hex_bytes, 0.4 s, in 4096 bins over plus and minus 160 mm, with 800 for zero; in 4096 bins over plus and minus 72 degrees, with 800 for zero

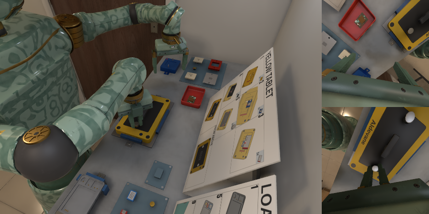R -88 521 452, 0 100 0, 92 0 38, 17. L 33 460 697, -1 100 -1, -98 -1 -20, 110. Camera 565, 0 70 71, 100 1 0

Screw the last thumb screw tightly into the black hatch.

7F88008028067F7DA9EB47FF80080080080080000C
